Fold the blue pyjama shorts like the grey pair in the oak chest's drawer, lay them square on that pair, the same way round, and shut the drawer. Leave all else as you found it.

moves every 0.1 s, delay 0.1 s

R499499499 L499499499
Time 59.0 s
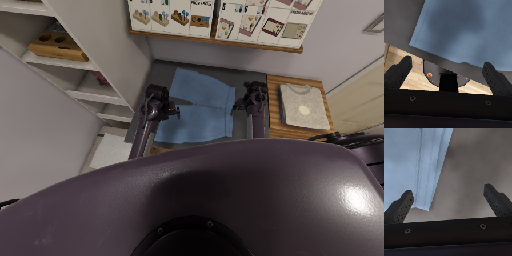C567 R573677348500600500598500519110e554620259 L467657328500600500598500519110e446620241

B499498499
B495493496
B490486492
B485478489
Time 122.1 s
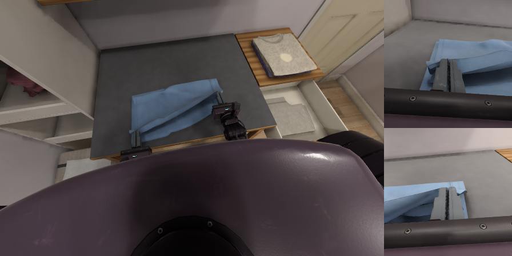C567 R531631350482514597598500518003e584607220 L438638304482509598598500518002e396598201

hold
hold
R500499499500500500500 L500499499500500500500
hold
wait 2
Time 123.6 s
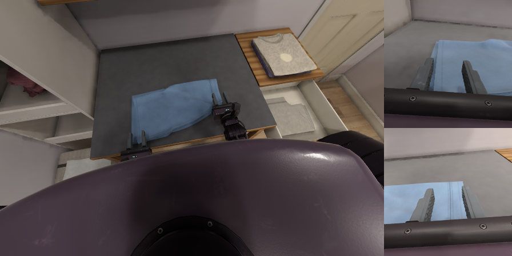C567 R531631350482514597598500518043e584607220 L438638304483508598598500518044e396598201

R502498494499501500500 L500499495499500500500
R504498489498501500500 L500499492498499500500e502497492
R504499485497500499500 L501499490e504496488
R504498484496500499500 L502499490499500500500e502496490
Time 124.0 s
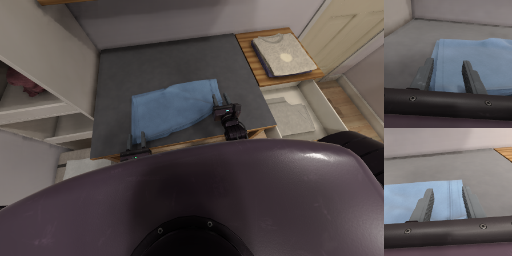C567 R532630346483516597598500517044e586604217 L438638302482510598598501518044e397597198

R504499483496500499500 L502499489e500495493
R504499482496500499500 L502499488499500499500e499495493
R504498482496500500500 L502499488499500499500e500495492
R504498482496500500500 L502499489499500500500e501495491
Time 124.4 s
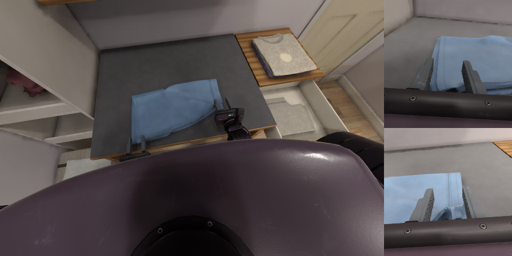C567 R533630339483523596598500517044e588598211 L438638297482512598598500518044e396595195

R503499482496500499500 L502499489499500500500e502494490
R503499484496500499500 L502499490499500500500e502495491
R503499486497500499500 L502499491499500500500e501496494
R502499489498500500500 L501500493499500500500
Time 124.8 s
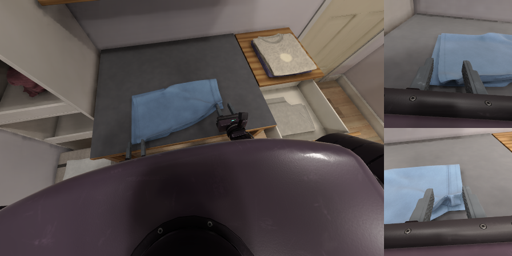C567 R534629332483528594598500518044e591593207 L439638293482514597598500518044e397592191

R501500494498500500500
hold
hold
hold
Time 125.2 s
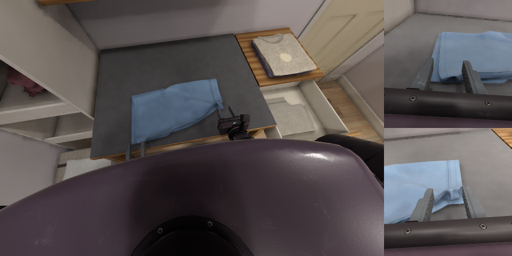C567 R535629329483531594598500518044e591591206 L439638292482514597598500518044e397592191

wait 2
R499500501
L501500501
R500500500
hold
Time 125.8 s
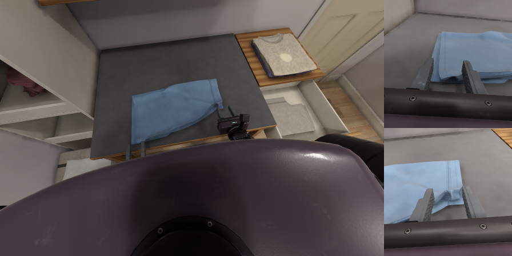C567 R535629330483531594598500518044e591592206 L439638292482514597598500518044e397592191

L500499499
R499500499500499499500 L499499501
R494500498500497497500 L498497505498499499500
R490500497499494495500 L498495510497499498500
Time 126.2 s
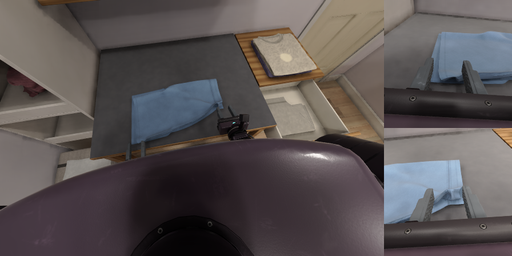C567 R533630329482531593598498520044e591592207 L439637293482516597598500519044e397592191

R488501497498492494500 L498494512497499498500
R487502496498491493500 L497493513496498499500
R486501495498491492500 L497493514496498498500
R486501495498491492503 L497493514496498498500
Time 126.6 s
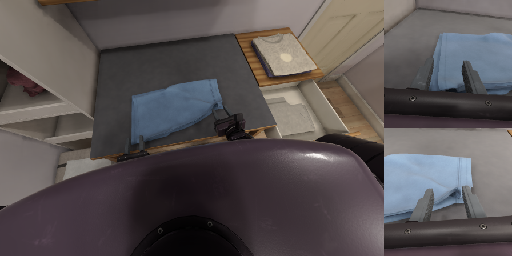C567 R528630328474536589594488532044e595592209 L438635299480522596598498521044e396593193

R485501495498490492500 L496493514495498498500
R484501495497489491500 L496493515495498497500
R484501495497489491500 L497493515495498497500
R484501494498489491500 L496493516495498498500
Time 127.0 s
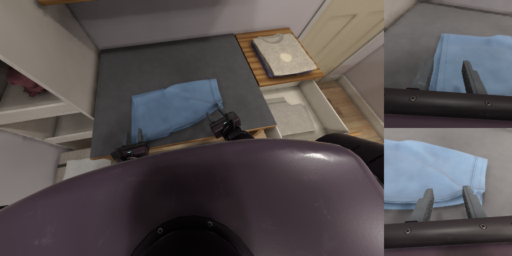C567 R521631326465544583585478547047e598592214 L436632306478529593597496524044e396595195

R483502493498488491500 L496493516495498498500
R482502494497488490500 L497494516495498497500
R482501494497488490500 L497495516494498497500
R481501493497488490500 L496495517494498497500
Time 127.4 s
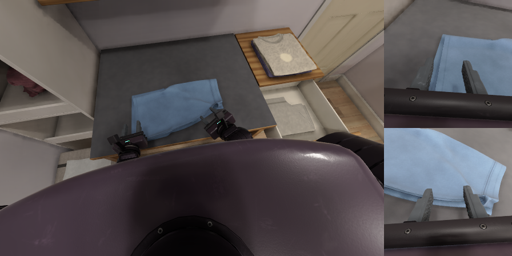C567 R513632323458553574571468563047e600595220 L434629313476538589596495528044e398599199

R481502493497487490500 L497497517494497497500
R482502493497487489503 L497498517494497497500
R482502492497487489500 L498499516494497497500
R481501492497487490500 L497501516493497497500
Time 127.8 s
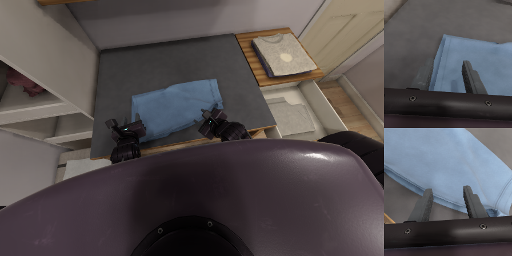C567 R504633320455563563552461576047e599600228 L433629321474547584594494533044e403605205

R481501492497487490500 L497502516491496496500
R482502492497486489500 L497501515490496495500e514516526
R482502492497486489500 L498501515490496495500
R482502491497487489500 L498502515490496495500
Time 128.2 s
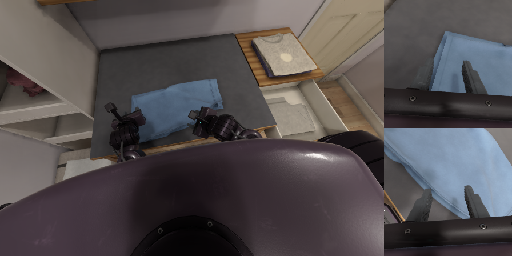C567 R496634317454574550528459587050e592608237 L432629328473560575592493539044e409612215

R482502491496487489500 L498502514490496495500
R483502492496487489500 L499502514490496495500
R483502492497487489500 L500502514490496495500e490495552
R482502492497487489500 L499502514490496495500e476485553
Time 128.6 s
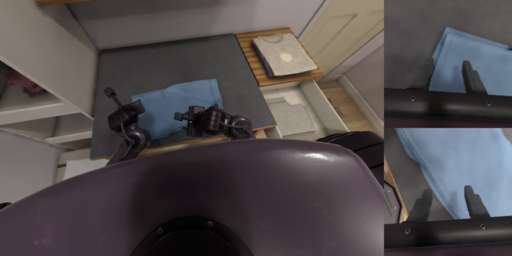C567 R489635315459583538504460592050e563618233 L432631335474573563589492546044e412614234

R483502492497487489500 L498501514491495495500e478482544
R486501493497489491500 L499501512492496496500e488488530
R493499495498494495500e486499500 L500500505495498498500e497495513
R499499497e510501502
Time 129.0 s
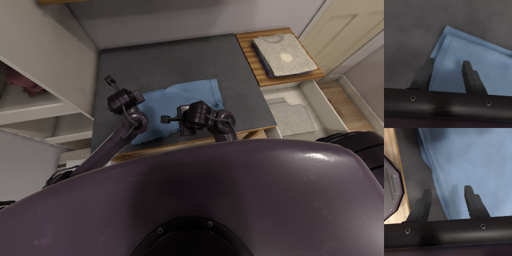C567 R483635312465589528484465592050e546618230 L431632340475581553586493551044e406609247

Re516502503
Re515502503 L502498499
Re514501503
R497500499500498499503 L501499502499500499500
